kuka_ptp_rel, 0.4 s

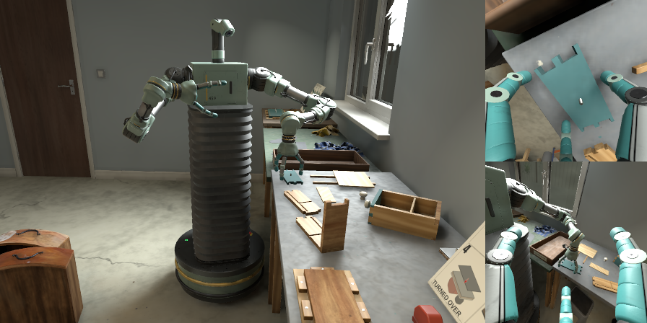R joints 49 31 -20 106 -84 97 -140, 416 -68 1200, -27 95 -13, 92 21 -34, 142, tips 0 -82 147, 71 41 147, -71 41 147. L joints 56 53 -76 118 99 -104 0, 401 257 840, 0 -1 -100, 10 99 -1, 117, tips 0 67 147, 58 -33 147, -58 -33 147. Torso joints 408. Base. Camera 1774 -242 1365, -93 20 -31, 21 98 1

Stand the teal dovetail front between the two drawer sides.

L: PTP_REL {A1 -0.79, A2 -0.34, A3 -0.01, A4 -0.66, A5 -1.06, A6 0.65, A7 -0.59}
